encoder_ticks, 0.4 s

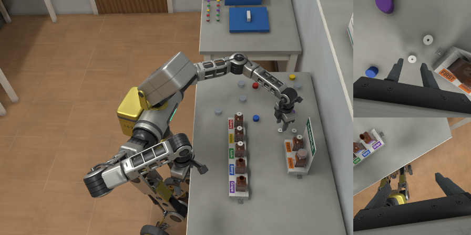R joints 1 122 34 118 -45 101 -138, 281 -290 326, 0 0 -100, 0 -100 0, 110. L joints 89 41 -95 68 -89 84 -113, 551 294 56, 0 0 -100, 64 -77 0, 44. Torso joints 396. Base. Camera 588 -893 1469, -30 58 -76, 92 37 -8
2058,3436,2440,3390,1539,3194,482,110,3060,2518,965,2822,1040,3009,759,44,396,0,0,2048

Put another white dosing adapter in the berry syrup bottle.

2058,3435,2440,3390,1539,3194,482,110,3033,2513,960,2813,1031,2981,757,44,396,0,0,2048
